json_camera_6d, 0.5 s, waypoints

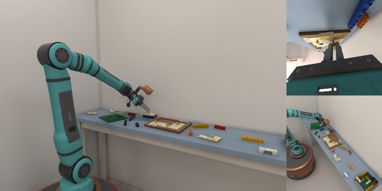R 33 102 1243, 73 67 -11, 27 -14 95, 10. Camera 373, 0 -99 -15
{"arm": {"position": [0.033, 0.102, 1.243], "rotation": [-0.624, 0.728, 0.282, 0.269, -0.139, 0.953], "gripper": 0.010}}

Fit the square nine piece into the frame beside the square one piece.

{"arm": {"position": [0.088, 0.108, 1.201], "rotation": [-0.599, 0.790, -0.126, -0.374, -0.137, 0.917], "gripper": 0.000}}
